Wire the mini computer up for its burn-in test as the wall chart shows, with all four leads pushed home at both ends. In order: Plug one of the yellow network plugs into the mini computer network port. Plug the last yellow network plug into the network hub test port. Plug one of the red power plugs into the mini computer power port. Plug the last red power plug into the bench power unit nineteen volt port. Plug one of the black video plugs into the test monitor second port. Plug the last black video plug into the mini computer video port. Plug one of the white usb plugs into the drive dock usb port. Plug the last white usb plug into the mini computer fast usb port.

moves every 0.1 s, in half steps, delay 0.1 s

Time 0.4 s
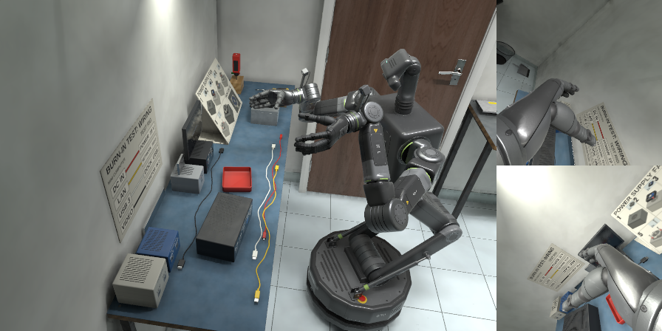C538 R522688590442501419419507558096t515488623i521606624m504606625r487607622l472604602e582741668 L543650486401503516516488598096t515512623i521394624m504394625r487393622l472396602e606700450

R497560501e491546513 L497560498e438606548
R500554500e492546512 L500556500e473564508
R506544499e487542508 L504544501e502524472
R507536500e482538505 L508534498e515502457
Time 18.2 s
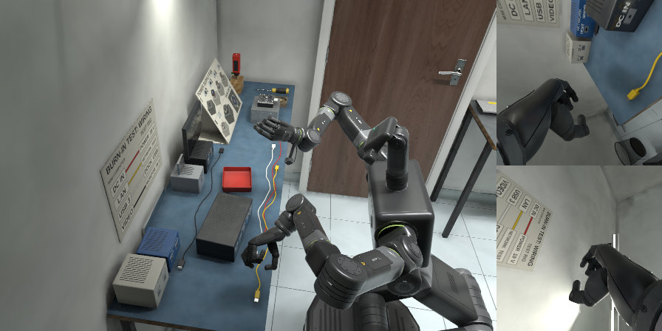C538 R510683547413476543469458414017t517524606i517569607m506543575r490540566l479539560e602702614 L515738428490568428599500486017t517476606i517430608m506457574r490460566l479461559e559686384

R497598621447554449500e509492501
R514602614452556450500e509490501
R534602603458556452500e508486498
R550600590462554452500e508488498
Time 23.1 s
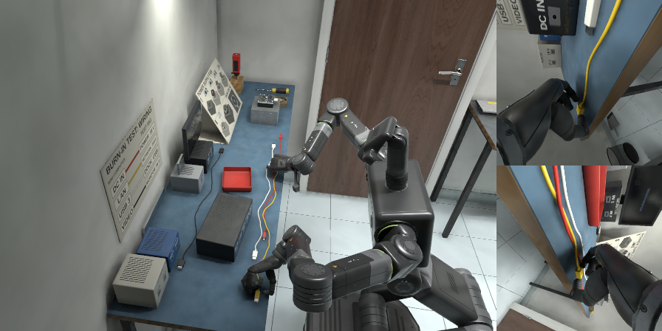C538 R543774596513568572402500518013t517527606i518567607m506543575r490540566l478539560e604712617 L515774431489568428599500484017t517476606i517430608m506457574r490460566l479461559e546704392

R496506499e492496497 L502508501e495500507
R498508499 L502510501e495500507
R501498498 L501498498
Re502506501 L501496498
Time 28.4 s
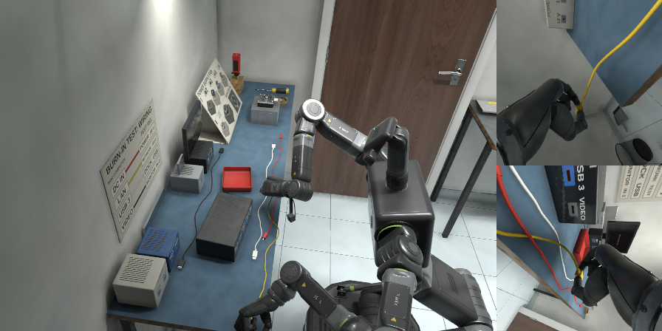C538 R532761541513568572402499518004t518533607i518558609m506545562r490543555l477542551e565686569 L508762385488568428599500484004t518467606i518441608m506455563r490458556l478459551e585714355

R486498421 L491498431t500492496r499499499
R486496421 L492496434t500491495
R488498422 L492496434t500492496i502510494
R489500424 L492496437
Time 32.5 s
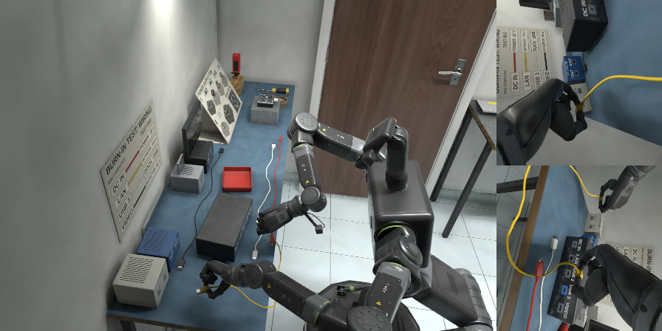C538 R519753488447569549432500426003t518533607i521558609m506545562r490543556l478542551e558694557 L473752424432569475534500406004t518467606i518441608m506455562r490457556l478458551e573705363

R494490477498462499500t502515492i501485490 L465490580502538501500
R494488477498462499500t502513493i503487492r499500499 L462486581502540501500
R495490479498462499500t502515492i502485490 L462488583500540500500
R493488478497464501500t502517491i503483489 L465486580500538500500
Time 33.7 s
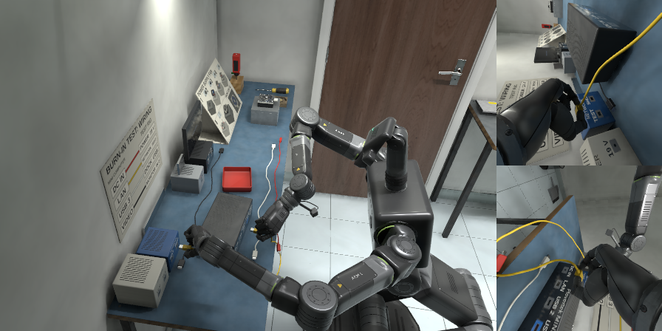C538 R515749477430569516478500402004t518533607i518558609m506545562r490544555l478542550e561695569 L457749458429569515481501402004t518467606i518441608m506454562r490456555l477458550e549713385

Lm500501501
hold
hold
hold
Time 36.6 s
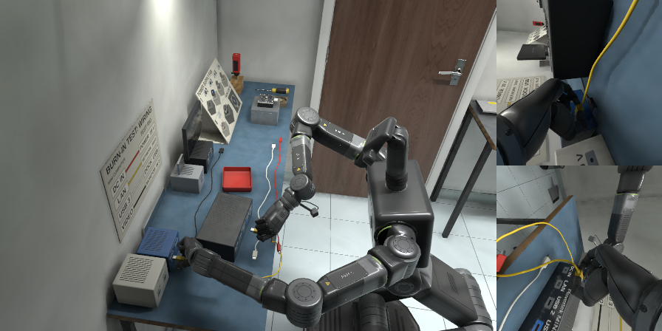C538 R515749477430569516478500402004t518533607i518558609m506545562r490543556l478542551e561695569 L450767461430570514480499402004t518467606i518441608m506455562r490456556l478458551e543723394

L499496497t500493496i499510494r500500499l501499500
L499494502t501492495i501511493
L498496503
L498496503t502490494i502513491
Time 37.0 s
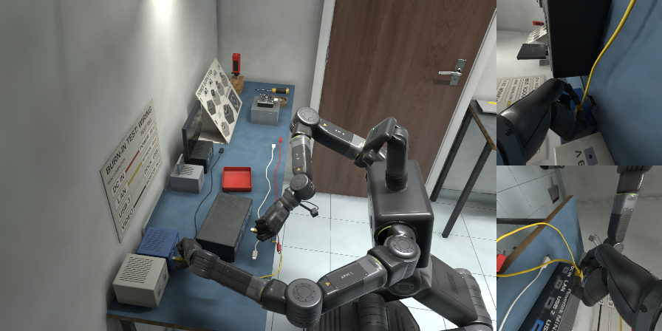C538 R515749477430569516478500402004t518533607i518558609m506545562r490543556l478542551e561695569 L449767460430570514480499402004t517467606i519441608m506455562r490456555l478458551e543724394

L496496502t501487493i501515490
L496496502t502485492i503517489
Lt502483490i504519487
Lt501481489i503520486
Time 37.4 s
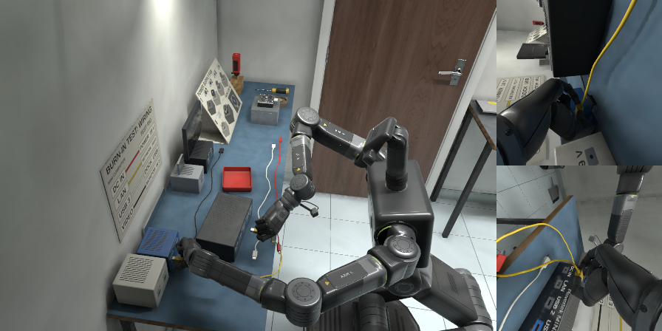C538 R515749477430569516478500402004t518533607i518558609m506545562r490543556l478542551e561695569 L448767460430570514480499402004t518467606i520441608m506455562r490456555l478458551e543724395

hold
hold
L496496502t502481488
L493496503
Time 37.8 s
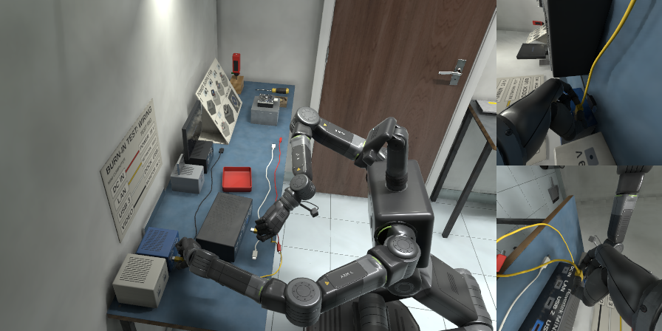C538 R515749477430569516478500402004t518533607i518558609m506545562r490543556l478542551e561695569 L448767460430570514480499402004t518467606i519441608m506455562r490456555l478458551e543724395

L492496502
L492498502
L490498500
L488498499e493498514
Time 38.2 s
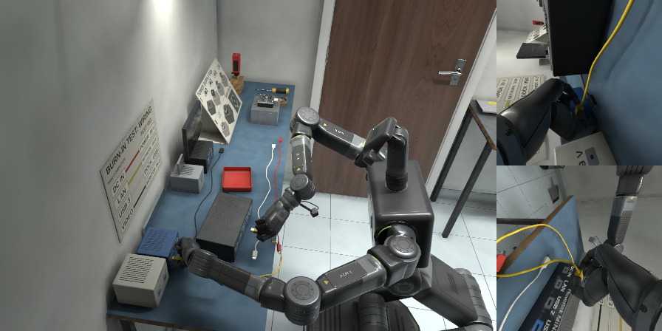C538 R515749477430569516478500402004t518533607i518558609m506545562r490543556l478542551e561695569 L447767460430570514480499402004t518467606i519441608m506455562r490456555l478458551e542724396

L486498500e493498517
L486498500e493500517
L486498500
L487498498
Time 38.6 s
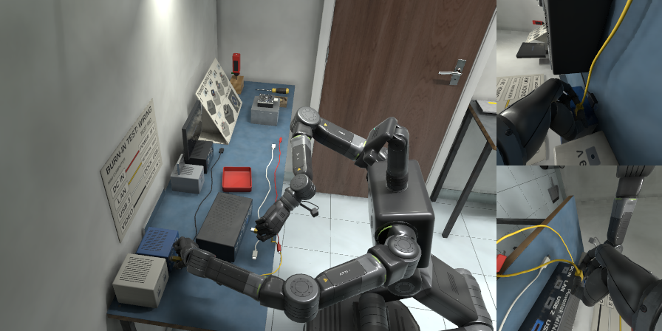C538 R515749477430569516478500402004t518533607i518558609m506545562r490543556l478542551e561695569 L446767461430570514480499402004t519466606i519441608m506455562r490456555l478458551e541724398

L488498499
hold
hold
hold
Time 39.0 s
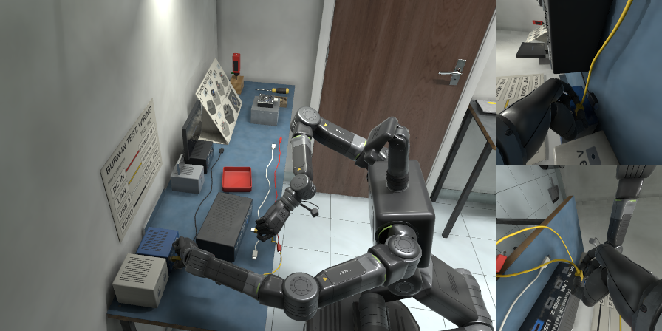C538 R515749477430569516478500402004t518533607i518558609m506545562r490543556l478542551e561695568 L446767461430570514479499402004t520466606i519441608m506455562r490456555l478458551e541724399

hold
L498498496
L505498496
L506498495
hold
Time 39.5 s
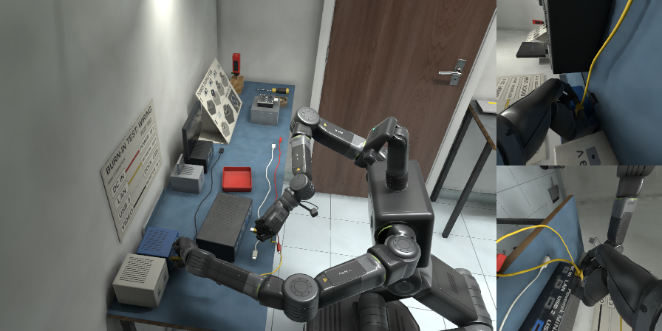C538 R515750477430570516478500402004t518533607i518558609m506545562r490543556l478542551e561695569 L446767461430570514480499402004t519466606i519441608m506455562r490456555l478458551e541724398

hold
L504498498
hold
hold
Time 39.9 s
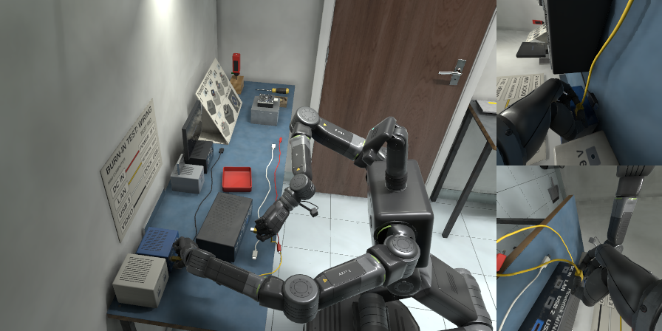C538 R515749477430569516478500402004t518533607i518558609m506545562r490543556l478542551e561695569 L446767461430570514480499402003t519466606i519441608m506455562r490456555l478458551e542724397

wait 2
L501498498t500486493i503516490
L498498499t500496498i501505498
Lt500501500i500499500
Lt500502500
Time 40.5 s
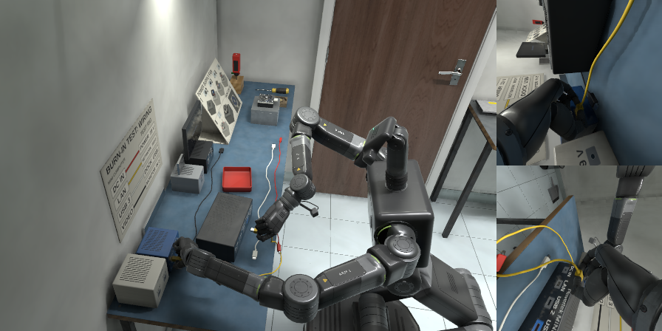C538 R515749477430569516478500402004t518533607i518558609m506545562r490543556l478542551e561695568 L446767461430570514480499402004t519466606i519441608m506455562r490456555l478458551e542724397

Lt500503500i500498500
L503498499t500503500i500498500
L506498499t499504500i499495499m500501502r500501502l500501501
L510496500i499495499m500501506r500501504l500501503
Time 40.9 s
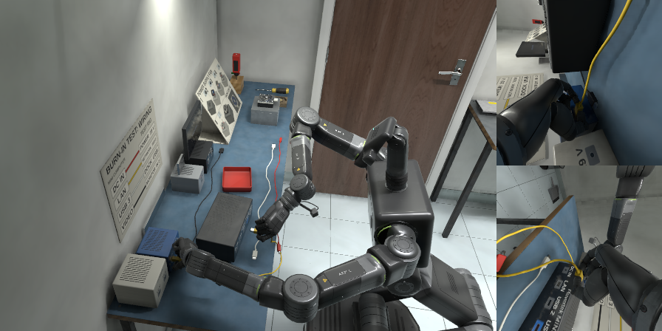C538 R515749477430569516478500402004t518533607i518558609m506545562r490543556l478542551e561695568 L446767460430570514480499402008t519469606i519438608m506455562r490456555l478458551e542724397

L517496500t499501500r500502507l500502503
L522492500i499500500m500500506r500501504l501502506
L518478498i500501500m500500506l500501503
L512456501499500497500r500500502l500500503
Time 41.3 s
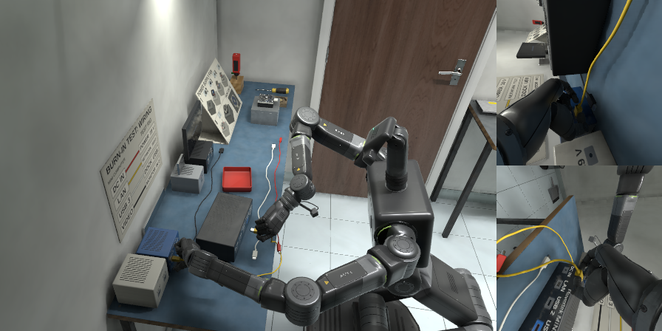C538 R515749477430569516478500402004t518533607i518558609m506545562r490543556l478542551e561695568 L448767460430570514480499402012t518472606i517433607m506456569r490459562l478460555e543723395

L507428500m500500503e499460502
L509404504499502494500r500500502l501500502e500444507
L519392508498502492500r500500502
L528392516497502486500
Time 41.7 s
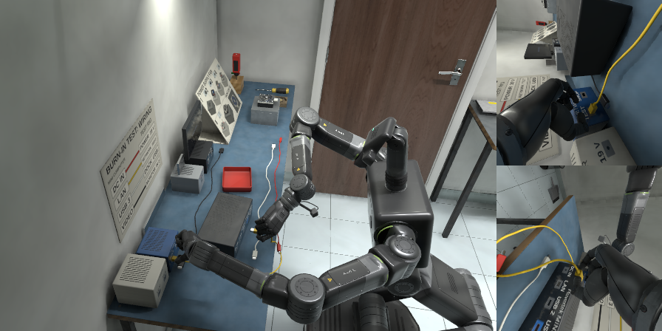C538 R515749477430569516478500402004t518533607i518558609m506545562r490543556l478542551e561695569 L450755460431571514480499402011t518471606i518434607m506456574r490459563l478460558e544716393

L545410533496502481500r500501501l500501501
R502500501 L562430552494504474500r500501501
R501512503 L574462565491504470500e496456531
R498526506 L576490569493504468500e496466531
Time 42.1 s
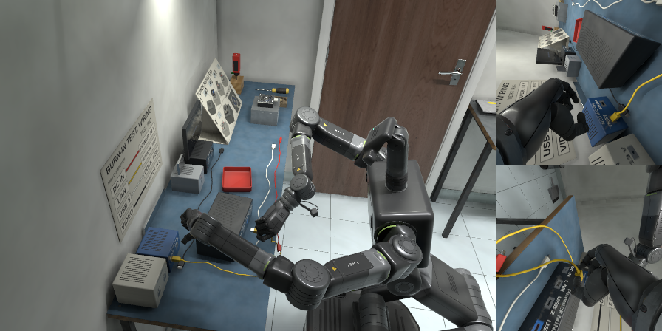C538 R515749477430569516478500402004t518533607i518558609m506545562r490543556l478542551e561695569 L458737465441580513478500402011t518471606i518434607m506456574r490459565l478461559e544705397

R496544509 L571522566493504468500e489484534
R494558513498500499500 L561546559494504469500e486506531
R491562513 L537564538496504478500e483524525
R485554514 L518570517497502486500e489528512
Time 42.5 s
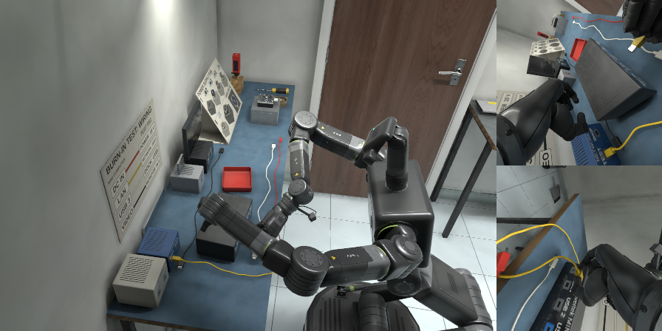C538 R514758478430570516478500402004t518533607i518558609m506545562r490543556l478542551e559701569 L472740478460591510475500403011t518471606i518434607m506456574r490460566l478461559e542701402

R479534513 L504564501498502492500
R476516510 L503550499
R480504508 L502534501
R487500505 L503520502
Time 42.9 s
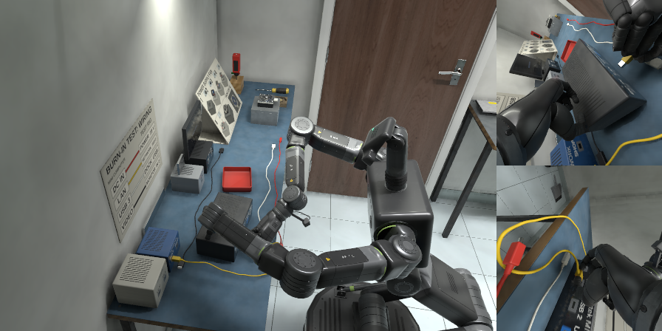C538 R510766480430570516478500402004t518533607i518558609m506545562r490543556l478542551e558707571 L475753480467594509474500404011t518471606i518434607m506456574r490460566l478461559e540706404

R495498504 L502508501
R498498503 L503510499i500500501
L503510499498500499500
R497496501 Lt500501501i500500502
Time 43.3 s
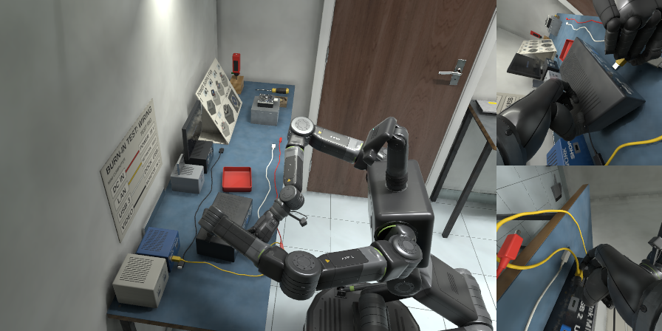C538 R508766481430570516478500402004t518533607i518558609m506545562r490543556l478542551e558708571 L475755480467594510474501404011t517471606i518435607m506456574r490460566l478461559e540708404

R496496495
R497498493
R499500494 Lt500501501i499499502
R499500497
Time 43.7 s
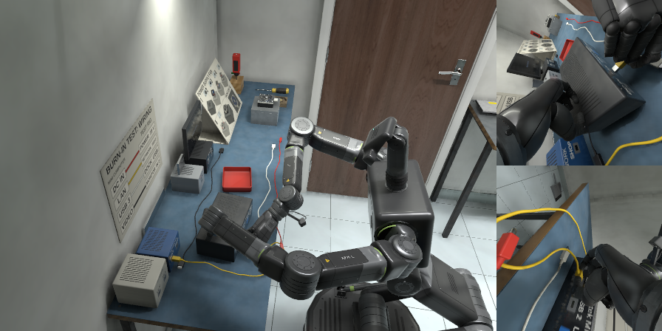C538 R507766480430570516478500402004t518533607i518558609m506545562r490543556l478542551e558708570 L475755480467594510474501403011t517472606i518435607m506456574r490460566l478461559e540708404

Li499498503
R501498503 Lt500501502
R500498507
R500498510 L501510498
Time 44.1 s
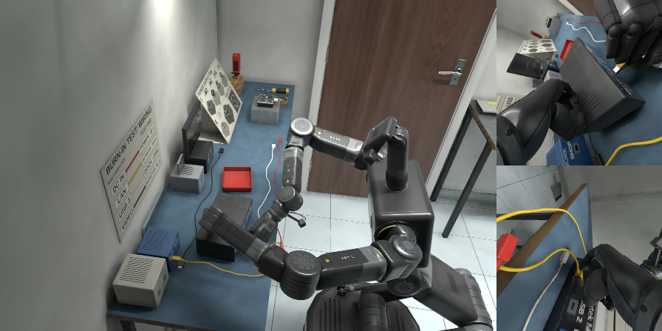C538 R506766480430570516478500402004t518533607i518558609m506545562r490543556l478542551e558708570 L475755480467594510474501403011t517472606i518435607m506456574r490460566l478461559e540708404

R502498508
R501498506
R498496503 Li499497502
R496496499
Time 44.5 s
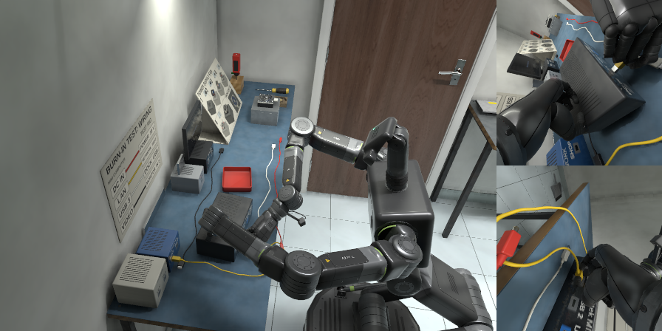C538 R507766481430570516478500402004t518533607i518558609m506545562r490543556l478542551e558708571 L475755480467594510474501403011t517471607i518435608m506456574r490460566l478461559e540708404

Rt501513493i503487492m500500501
R494498501t501515492i503485491 Li499497503
Rt501517490i504483489
Rt501519489i504482488
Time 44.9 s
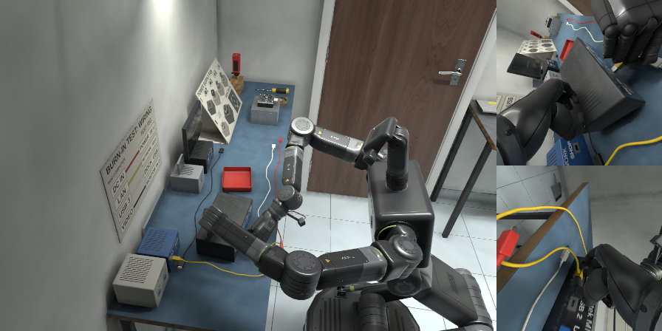C538 R506766481430570515478500402004t519533607i518558609m506545562r490543556l478542551e558708571 L475755480467594510474501403011t517471607i517435608m506456574r490460566l478461559e540708404

Rt501521488i505480486
Rt501523486i505478484 Lt500502501
Li499496502
R493498503
R492498504 Lt501502500
